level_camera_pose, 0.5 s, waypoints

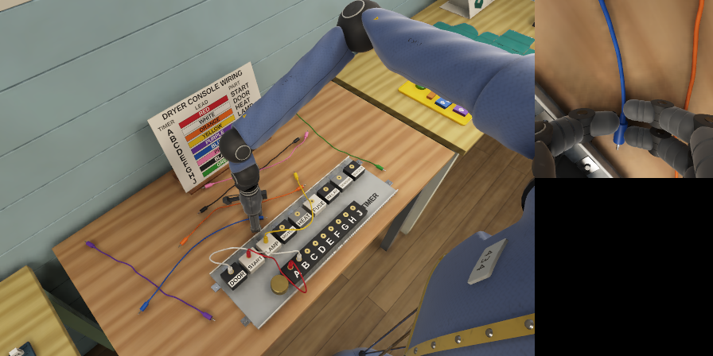R -59 1026 603, 6 100 3, -12 -3 99, 4, tips 0 -16 159, 15 9 160, -15 11 160. Base. Camera 1031, -1 80 60, 100 2 0
R485757401506600503488497599004t500500500i500500500m500500500 B500500500

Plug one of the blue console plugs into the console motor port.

R485745402505600499501501600000t500505498i500497499m500495498
